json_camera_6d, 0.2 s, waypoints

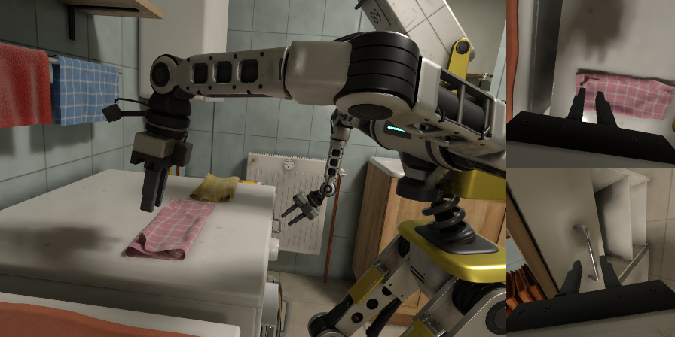R 141 209 1291, -76 61 21, 64 76 10, 33. L -172 56 533, -25 94 23, 12 -21 97, 20. Base. Camera 1120, 8 -97 -22
{"right": {"position": [0.141, 0.209, 1.291], "rotation": [0.097, -0.209, 0.973, 0.640, 0.762, 0.100], "gripper": 0.033}, "left": {"position": [-0.172, 0.056, 0.533], "rotation": [-0.959, -0.275, 0.065, 0.125, -0.206, 0.971], "gripper": 0.020}, "base": [0.000, 0.000, 0.000]}

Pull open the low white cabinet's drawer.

{"right": {"position": [0.124, 0.223, 1.295], "rotation": [0.097, -0.214, 0.972, 0.635, 0.765, 0.104], "gripper": 0.033}, "left": {"position": [-0.172, 0.056, 0.533], "rotation": [-0.959, -0.275, 0.065, 0.125, -0.206, 0.971], "gripper": 0.020}, "base": [0.000, 0.000, 0.000]}
